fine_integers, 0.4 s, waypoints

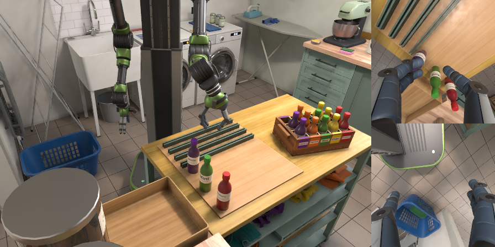R 99 -225 696, 9 0 -100, 100 -1 9, 126, tips 0 -75 146, 12 74 147, -12 74 147. L 631 298 1089, 2 -5 -100, 26 96 -4, 37, tips 0 27 146, 12 -26 147, -12 -26 147. Base. Camera 1575 235 1731, -83 -4 -56, -6 100 1
9899,-22451,69575,21833,21621,956,12610,0,-7486,14559,1151,7369,14672,-1151,7369,14671,63060,29837,108887,4118,30832,-686,3656,0,2743,14560,1152,-2624,14662,-1151,-2621,14678,0,0,0

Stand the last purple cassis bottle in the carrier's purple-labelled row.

9906,-22397,69574,21847,21595,1035,12610,0,-7483,14560,1151,7360,14675,-1152,7360,14675,66488,22625,107087,7678,30565,-546,3677,0,2783,14556,1151,-2589,14656,-1151,-2631,14672,-41,53,2
